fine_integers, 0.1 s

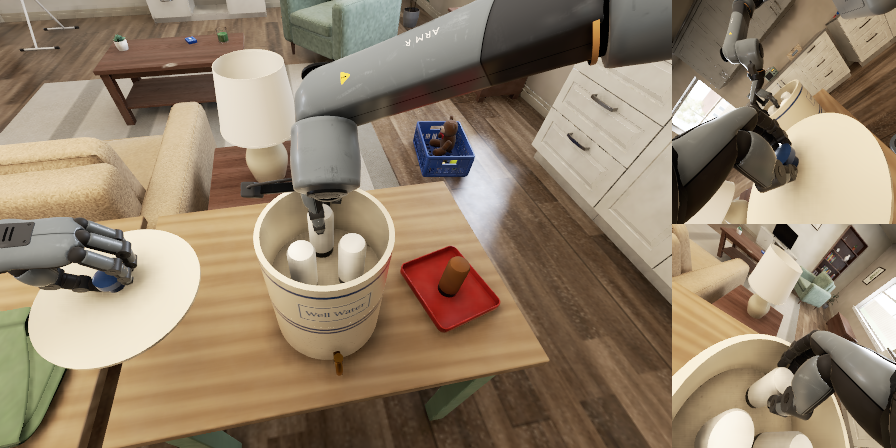R 505 58 271, 1 -1 -100, 100 10 1, 41, tips 17 17 123, 26 74 125, 6 74 124, -13 40 67. L 344 334 291, 19 -25 -95, -34 89 -30, 25, tips 17 -26 123, 25 -67 125, 6 -67 124, -14 -62 121. Camera 128 4 679, 65 4 -76, 7 -100 0
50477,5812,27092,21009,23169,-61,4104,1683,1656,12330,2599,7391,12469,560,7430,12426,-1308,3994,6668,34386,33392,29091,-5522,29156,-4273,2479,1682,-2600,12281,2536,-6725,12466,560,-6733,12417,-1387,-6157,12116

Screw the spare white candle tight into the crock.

50480,5940,26978,24257,19854,-2,2355,1883,3956,11830,2499,6391,12269,560,6530,12126,-1308,3994,6367,34370,33491,29277,-5525,29153,-4278,1001,1992,-5128,11479,2339,-4666,11692,560,-5502,11876,-1405,-6206,12119
